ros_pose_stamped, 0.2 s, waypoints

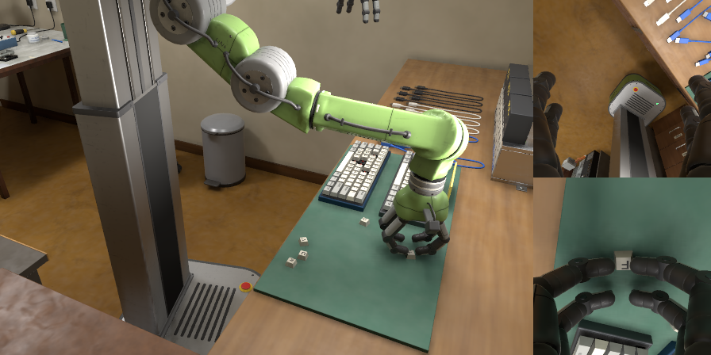R 576 -237 814, -1 5 -100, -99 -15 0, 12, tips 18 -13 131, 18 15 131, -18 14 131, -18 -15 131. L 424 476 1116, 0 0 -100, 56 -83 0, 126, tips 18 74 147, 18 -74 147, -18 -74 147, -18 74 147. Base. Camera 429 -938 1378, -17 84 -52, 98 20 0
right_pose: {position: {x: 0.5762, y: -0.2373, z: 0.8136}, orientation: {x: -0.759, y: 0.650, z: 0.021, w: 0.018}}
right_gripper: {position: 0.0123}
right_thumb: {thumb_x: 0.0184, thumb_y: -0.0134, thumb_z: 0.1306}
right_index: {index_x: 0.0184, index_y: 0.0149, index_z: 0.1306}
right_middle: {middle_x: -0.0184, middle_y: 0.0142, middle_z: 0.1312}
right_ring: {ring_x: -0.0184, ring_y: -0.0152, ring_z: 0.1310}
left_pose: {position: {x: 0.4243, y: 0.4758, z: 1.1158}, orientation: {x: 0.955, y: 0.296, z: 0.001, w: 0.000}}
left_gripper: {position: 0.1261}
left_thumb: {thumb_x: 0.0184, thumb_y: 0.0740, thumb_z: 0.1466}
left_index: {index_x: 0.0184, index_y: -0.0741, index_z: 0.1465}
left_middle: {middle_x: -0.0184, middle_y: -0.0741, middle_z: 0.1465}
left_ring: {ring_x: -0.0184, ring_y: 0.0741, ring_z: 0.1465}
base: {forward: 0.0000, left: 0.0000, turn_left: 0.000}

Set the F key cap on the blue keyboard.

right_pose: {position: {x: 0.5756, y: -0.2370, z: 0.8107}, orientation: {x: -0.757, y: 0.653, z: 0.021, w: 0.016}}
right_gripper: {position: 0.0055}
right_thumb: {thumb_x: 0.0184, thumb_y: -0.0100, thumb_z: 0.1306}
right_index: {index_x: 0.0184, index_y: 0.0100, index_z: 0.1306}
right_middle: {middle_x: -0.0184, middle_y: 0.0083, middle_z: 0.1312}
right_ring: {ring_x: -0.0184, ring_y: -0.0103, ring_z: 0.1310}
left_pose: {position: {x: 0.4243, y: 0.4757, z: 1.1157}, orientation: {x: 0.957, y: 0.290, z: 0.001, w: 0.000}}
base: {forward: 0.0006, left: -0.0001, turn_left: 0.000}
